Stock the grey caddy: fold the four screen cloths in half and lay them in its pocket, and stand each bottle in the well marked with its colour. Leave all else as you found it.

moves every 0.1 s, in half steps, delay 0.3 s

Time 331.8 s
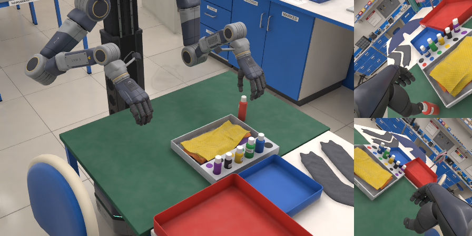C535 R469694529508599493573490433043t515518624i521576626m504575626r487576622l473578609e376674574 L566703585502600497447503585056t515489625i521418626m504418625r487417622l472415609e515699661

L500534500
L499534502
L499532502t500499500r500502500l500502500
L500528503t500494500i500502500m500501500
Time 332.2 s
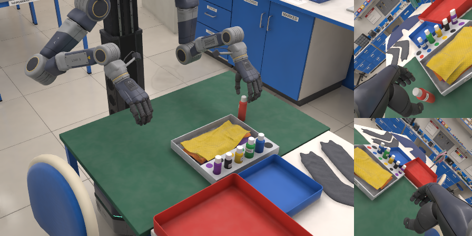C535 R469694529508599493573490433043t515518624i521576626m504575626r487576622l473578609e376674574 L566711588501600498446502584056t515489625i521418626m504418625r487417622l472415609e511700665

L500524503t500496500i500503500m500503500r500503500l500503500
L500516503i500502500m500501500r500503500l500503500
L499512502t501492499i500505500m500503500
Lt500498500i500502500m500501500
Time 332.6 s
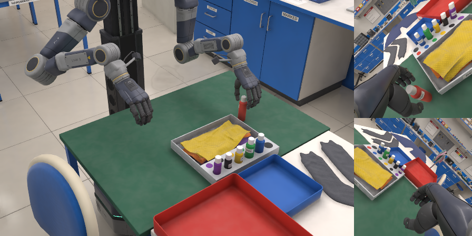C535 R469694529508599493573490433043t515518624i521576626m504575626r487576622l473578609e376674574 L566718589501600498446502584052t515486625i521419626m504419625r487419622l472417609e509700668

Lt500492499i500505499m500503499
Lt499504500i500500499m500501500
Lt500497500i500505500m500505500r500505500l500505500
Lt500497501
